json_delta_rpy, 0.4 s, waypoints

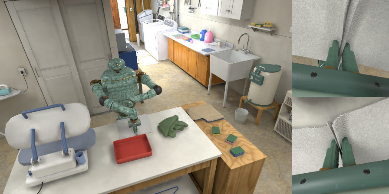R 545 45 17, 1 0 -100, 1 -100 0, 9. L 344 47 17, 0 0 -100, 1 -100 0, 9. Base. Camera 1869 -99 1162, -84 17 -51, 25 97 -8

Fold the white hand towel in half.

{"right": {"position": {"x": 0.6, "y": 0.1, "z": 14.3}, "rotation": {"roll": -0.1, "pitch": 0.5, "yaw": -0.8}, "grip": 0.07}, "left": {"position": {"x": 0.6, "y": 0.2, "z": 14.9}, "rotation": {"roll": 0.1, "pitch": 0.1, "yaw": 0.6}, "grip": 0.07}, "base": {"forward": -0.1, "left": -0.1, "turn_left": 0.1}}
